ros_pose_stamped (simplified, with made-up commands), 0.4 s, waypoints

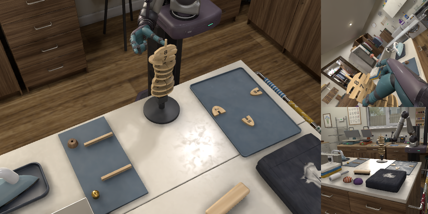R 350 -351 1163, 100 0 2, 0 -100 9, 72, tips 15 -12 123, 15 106 123, 6 43 74, -10 40 66, -22 39 60. Base. Camera 1192 -833 1950, -56 35 -75, 52 85 1
pose: {position: {x: 0.3502, y: -0.3514, z: 1.1635}, orientation: {x: 0.700, y: 0.032, z: 0.713, w: 0.034}}
gripper: {position: 0.0718}
thumb: {thumb_x: 0.0150, thumb_y: -0.0123, thumb_z: 0.1229}
index: {index_x: 0.0153, index_y: 0.1057, index_z: 0.1234}
middle: {middle_x: 0.0064, middle_y: 0.0433, middle_z: 0.0744}
ring: {ring_x: -0.0098, ring_y: 0.0404, ring_z: 0.0658}
little: {little_x: -0.0215, little_y: 0.0389, little_z: 0.0597}
base: {forward: 0.0000, left: 0.0000, turn_left: 0.000}

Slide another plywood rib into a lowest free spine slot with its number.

pose: {position: {x: 0.3502, y: -0.3552, z: 1.1623}, orientation: {x: 0.700, y: 0.031, z: 0.713, w: 0.033}}
gripper: {position: 0.0719}
thumb: {thumb_x: 0.0150, thumb_y: -0.0126, thumb_z: 0.1231}
index: {index_x: 0.0153, index_y: 0.1059, index_z: 0.1231}
middle: {middle_x: 0.0064, middle_y: 0.0432, middle_z: 0.0750}
ring: {ring_x: -0.0098, ring_y: 0.0407, ring_z: 0.0649}
little: {little_x: -0.0213, little_y: 0.0389, little_z: 0.0598}
base: {forward: 0.0000, left: -0.0021, turn_left: 0.000}
